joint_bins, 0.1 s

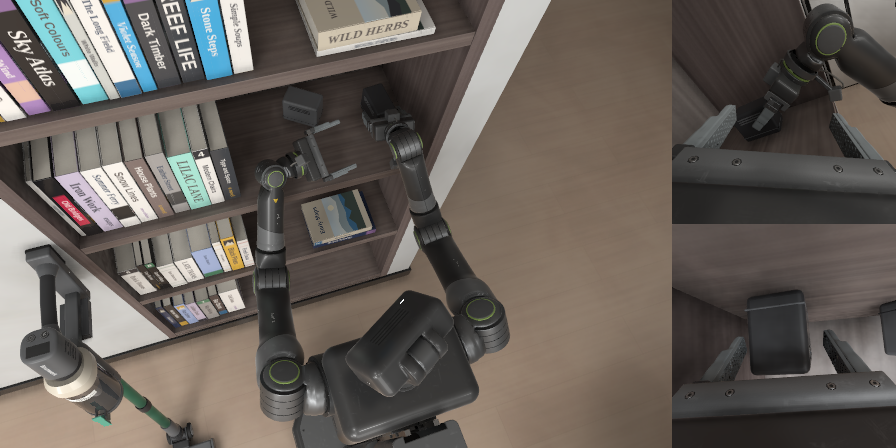R joints 56 13 93 2 -89 15, 748 -229 1151, 86 -7 -50, 8 100 0, 90. L joints 58 1 83 -106 73 -69, 641 -74 1209, 20 -98 -7, -84 -14 -52, 110. Torso joints 696. Camera -32 215 2300, 39 -17 -91, -30 -95 5

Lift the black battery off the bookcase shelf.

131 128 121 129 132 128 209 128 128 128 128 128 128 255 128
